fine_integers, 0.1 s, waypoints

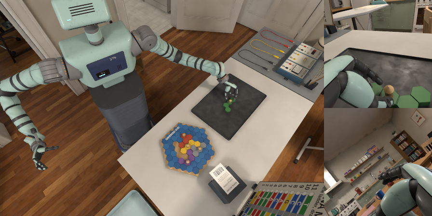R 335 -421 147, 58 80 13, 77 -59 22, 81, tips 13 -10 103, 18 89 104, 3 90 105. L 457 581 40, 54 -32 -78, -51 -86 0, 15, tips 13 -20 105, 13 -59 106, 5 -37 62. Base. Camera 795 -47 930, -47 22 -85, 48 87 -4
33534,-42102,14685,-14861,-9868,-19025,8060,1260,-1033,10330,1783,8897,10429,338,8961,10529,45686,58146,3958,27056,-7439,9573,1513,1273,-1999,10477,1289,-5869,10602,530,-3674,6224,0,0,0

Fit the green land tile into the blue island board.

33520,-42124,14706,-14820,-9889,-19056,8060,1258,-1031,10331,1785,8896,10429,337,8961,10529,45770,58425,4099,26053,-9400,9072,1441,1261,-2007,10476,1371,-5910,10601,527,-3681,6241,20,-71,0
